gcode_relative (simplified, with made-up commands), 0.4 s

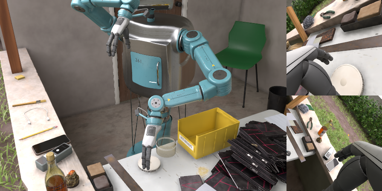R 407 43 419, 0 0 -100, 100 0 0, 96, tips 15 -12 123, 21 106 124, 4 106 125. L 563 289 43, -1 0 -100, -92 -38 1, 96, tips 15 17 121, 21 -111 121, 4 -111 123. Camera 1339 801 816, -73 -50 -46, -56 83 -1

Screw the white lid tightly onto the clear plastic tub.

T2 G91 G1 X0.1 Y0.1 Z-30.4 A0.3 B-0.3 C0.0 S96.0
